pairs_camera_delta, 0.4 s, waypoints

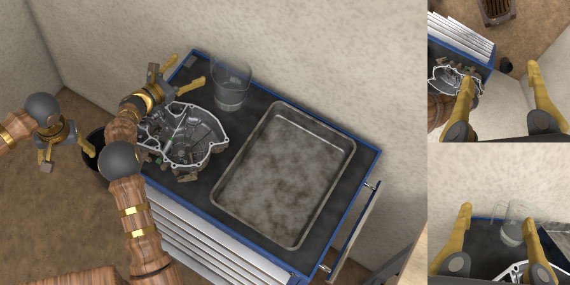R -75 -208 1467, 69 -56 46, 72 63 -30, 97. L -346 29 1205, -3 45 89, -98 18 -12, 100. Camera 1377, 2 -45 -89

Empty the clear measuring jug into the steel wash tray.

R: position x=+44 y=-26 z=+65 rotation rx=+0.7 ry=-0.1 rz=-0.5 grip=-66 | L: position x=+0 y=+0 z=+0 rotation rx=+0.1 ry=+0.0 rz=+0.0
